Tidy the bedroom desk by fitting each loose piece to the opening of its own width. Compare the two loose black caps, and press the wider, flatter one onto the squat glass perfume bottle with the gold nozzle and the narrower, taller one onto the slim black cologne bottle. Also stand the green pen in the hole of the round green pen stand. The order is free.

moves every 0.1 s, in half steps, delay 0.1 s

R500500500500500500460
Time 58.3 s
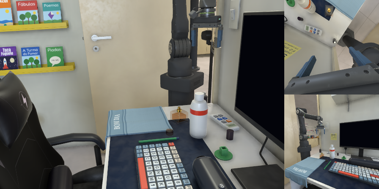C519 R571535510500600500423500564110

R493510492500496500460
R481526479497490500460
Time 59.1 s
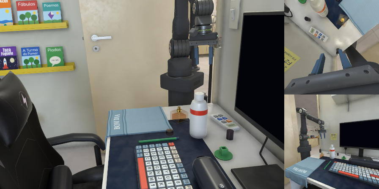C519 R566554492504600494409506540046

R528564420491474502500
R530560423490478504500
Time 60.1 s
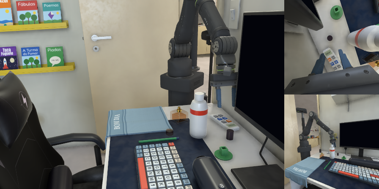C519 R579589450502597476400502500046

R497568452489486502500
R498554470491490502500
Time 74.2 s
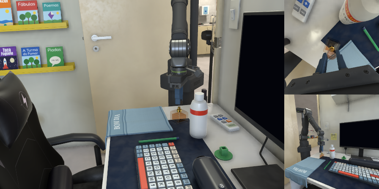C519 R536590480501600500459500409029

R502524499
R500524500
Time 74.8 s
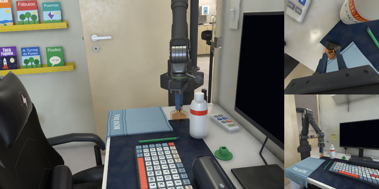C519 R536597479501600500459500409029

R500518500
R500520500
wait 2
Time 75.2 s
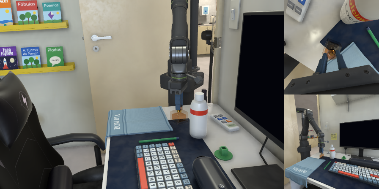C519 R536597480501600500459500409029

R500512500
R500504500
R500502500
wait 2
R500502500500500500518
hold
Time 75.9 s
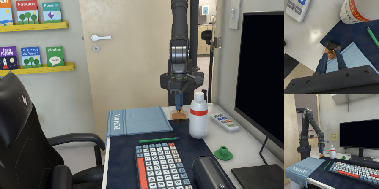C519 R536597480501600500459500409029

hold
hold
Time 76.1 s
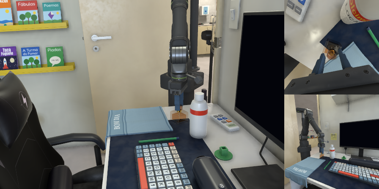C519 R536597480500600500459501409047

R499486498
R497462497500500503500
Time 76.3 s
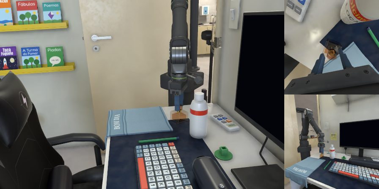C519 R536597480501600500459501409047

R485448486501494507500
R467450468503486516500
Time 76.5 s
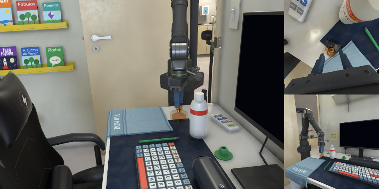C519 R536592479499600500459500409047

R451470450506480522500
R443502435506476524500
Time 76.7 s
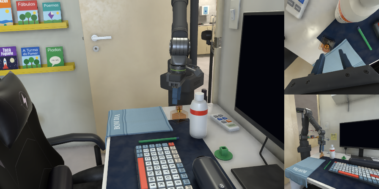C519 R531587475492600501465499406047

R438528427504476526500
R436538421504474529500
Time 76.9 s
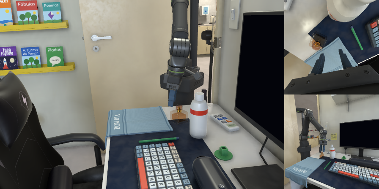C519 R525588467483599502474498403047

R437538419504474529500
R439538415503474527500
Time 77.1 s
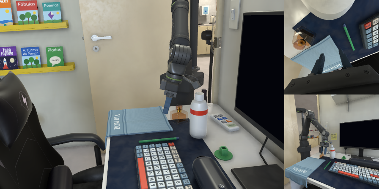C519 R518592459473596502484498401047

R439536418501474526500
R440536422503474527500
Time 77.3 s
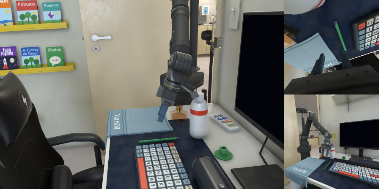C519 R511596450464593500494498400047

R450532437503478524500
R468528461502484517500
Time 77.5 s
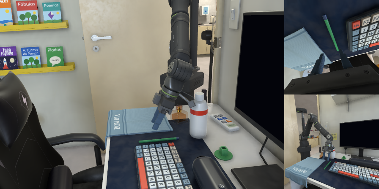C519 R505600442455589498503499400047

R484518485501490510500
R495510494
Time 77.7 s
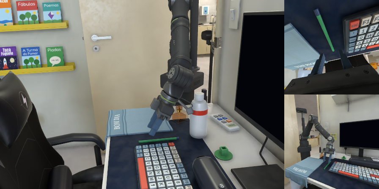C519 R502603439451587497508500400047

R499502498498498501500
hold
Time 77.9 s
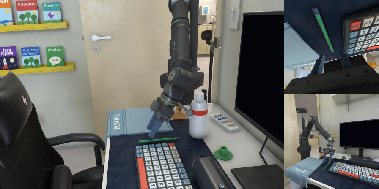C519 R502603438450587496509501400047

hold
hold
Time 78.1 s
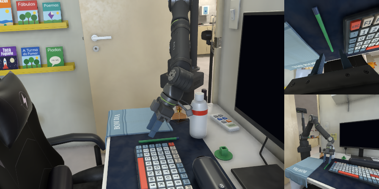C519 R502603438450586495509500400047

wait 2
R500512500500500500473
R500526500
R500534500
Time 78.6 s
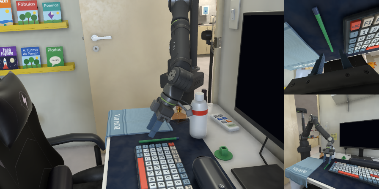C519 R502604438450586495509500400047

R500534500
R500530500
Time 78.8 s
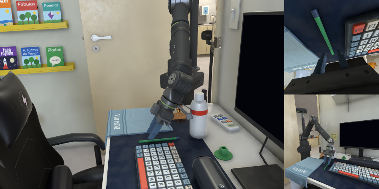C519 R502608438450586495509500400026

R500520500
R500510503
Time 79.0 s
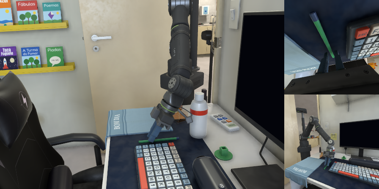C519 R502611438450586495509500400020

hold
R500500500
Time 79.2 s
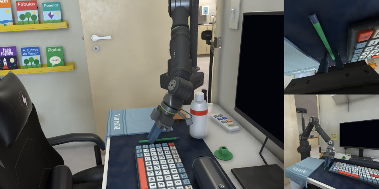C519 R502612438450586495509500400020

hold
R500500500500500500480
hold
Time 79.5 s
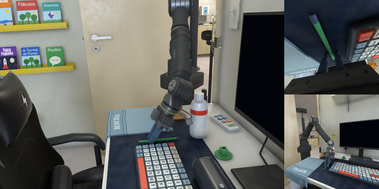C519 R502612438450586495509500400020

hold
hold
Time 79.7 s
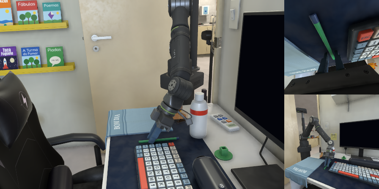C519 R502612439450586495509500400016

hold
hold
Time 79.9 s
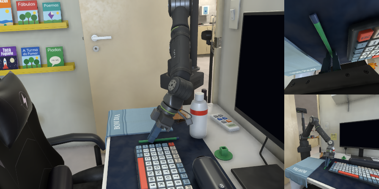C519 R502612439450586495509500400008

R502496499499500498500
R510480496498502494500
R520462496498504486500
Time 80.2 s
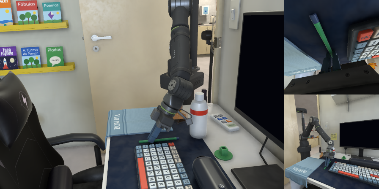C519 R502612438450587495509500400008

R535456491497506476500
R545456484496508469500
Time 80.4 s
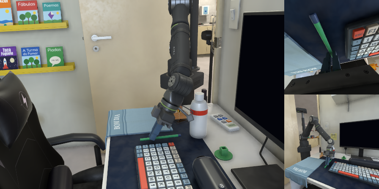C519 R504608438454589495508498400008

R552464481495508464500
R552468478495508464500
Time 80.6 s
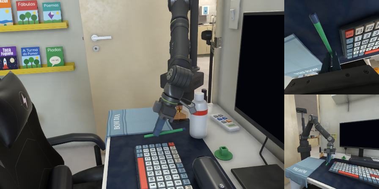C519 R509603436464593495505496400008

R551474476495508464500
R553476475494508463500
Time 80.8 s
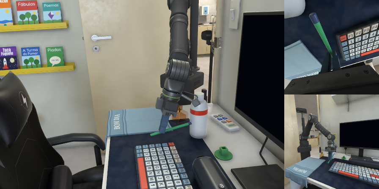C519 R514600434476597494501494400008

R553482475494508463500
R550484475495510464500
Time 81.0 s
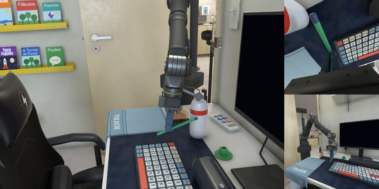C519 R520597431490599492497492400008

R551484473494510463500
R551484473494508463500
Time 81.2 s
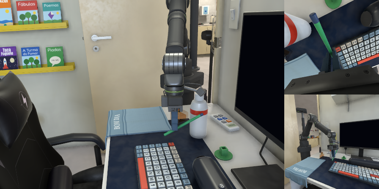C519 R526595429502600491492491401008

R551488473494508463500
R551490473494510463500
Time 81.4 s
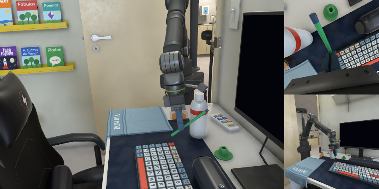C519 R531594426515598488488490401008

R550492475495510464500
R550494475495510464500
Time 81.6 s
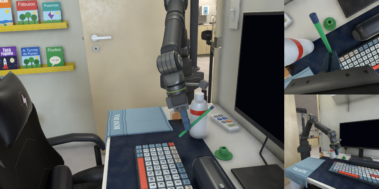C519 R537592423528595485483490402008

R550494478494510466500
R551496479492510464500
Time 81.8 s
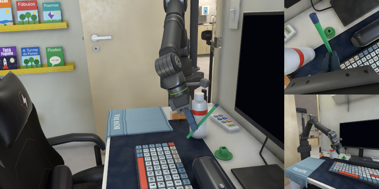C519 R542591420539590482478490403008

R549498480494510463500
R548500482494510463500
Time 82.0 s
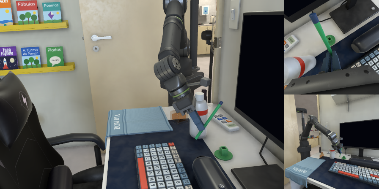C519 R548591418550584478473491404008

R546502483494510463500
R545504487494510466500
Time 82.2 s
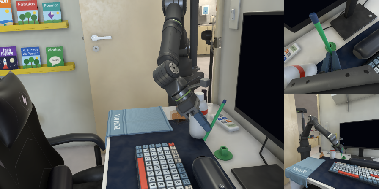C519 R553591416560576475469493405008

R542506490494510466500
R537510491494510466500
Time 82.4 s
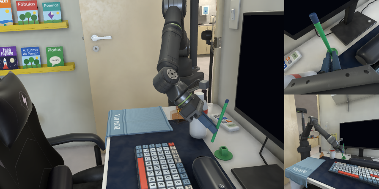C519 R558591414568567471464495407008

R524512494495508473500
R511510498497506481500
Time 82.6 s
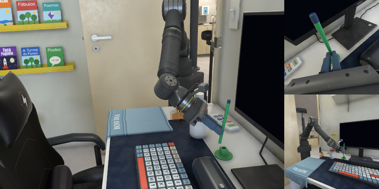C519 R562592413575557466460498408008

hold
hold
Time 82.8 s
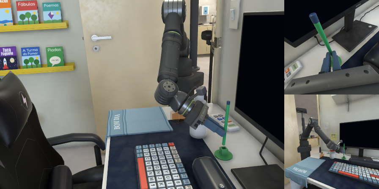C519 R563593413578551464458500409008

hold
hold
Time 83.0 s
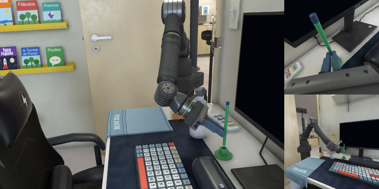C519 R563593413578551464458500409008

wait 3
R501504502
R501508502
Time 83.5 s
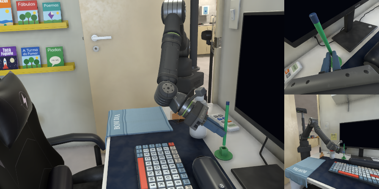C519 R563593413578551464458500409008

R503510500
R502512499
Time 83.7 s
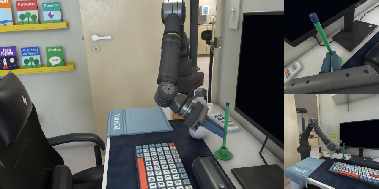C519 R564594413578551464458500409008

R500512500
R500512500
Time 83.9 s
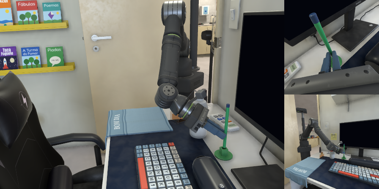C519 R564596413578551464458500409008

R500510500
R500510500
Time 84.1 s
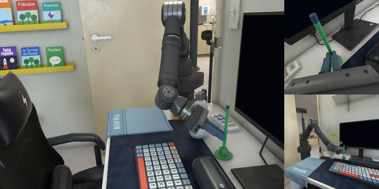C519 R564597413578551464458500409008

R500512500
R500512500
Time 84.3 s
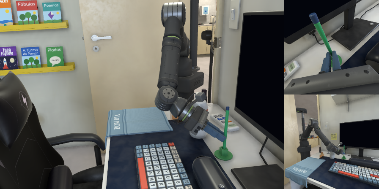C519 R564598413578551464458500409008

R500512500
R500512500
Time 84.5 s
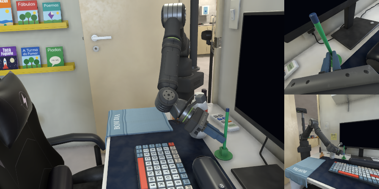C519 R564599413578551464458500409008

R500512500
R500510500
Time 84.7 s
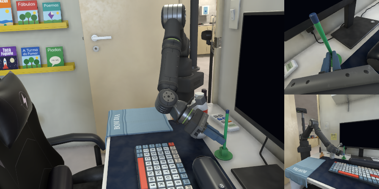C519 R564601413578551464458500409008

R500510500
hold
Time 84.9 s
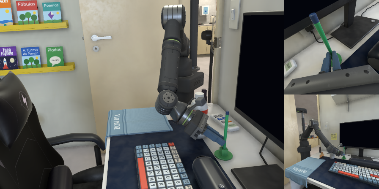C519 R564602413578551464458500409008

hold
R500500500
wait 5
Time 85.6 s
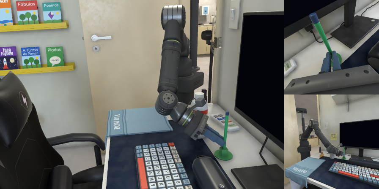C519 R564602413578551464458500409008

R500500500500500500540
R500500500500500500540
R500500500500500500540
R500500500500500500540
R500500500500500500540
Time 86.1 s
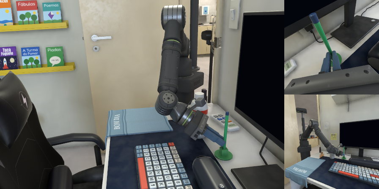C519 R564602413578551464458500409009

R500500500500500500540
R500500500500500500532
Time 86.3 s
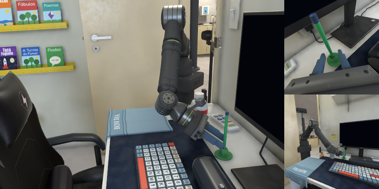C519 R564602413578551464458500409048

hold
hold
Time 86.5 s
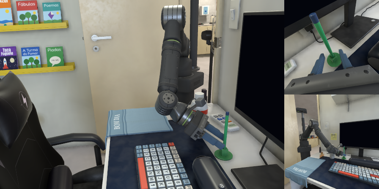C519 R564602413578551464458500409051

hold
hold
